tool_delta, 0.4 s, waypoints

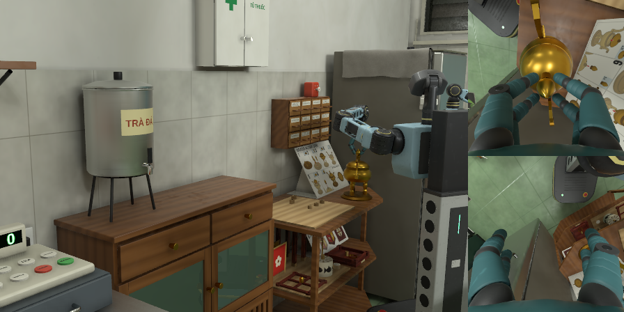R 1091 305 2487, 0 100 0, -93 0 -37, 112, tips 19 -66 131, 19 66 131, -19 66 131, -19 -66 131. L 676 422 2659, 0 100 0, -91 0 42, 21, tips 19 18 131, 19 -18 131, -19 -18 131, -19 18 131. Base. Camera 676, 0 17 99, 100 0 0

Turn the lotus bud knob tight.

R500500500t500500500i500500500m500500500r500500500 L500500500500500376491t500496500i500505500m500505500r500496500 B500500500
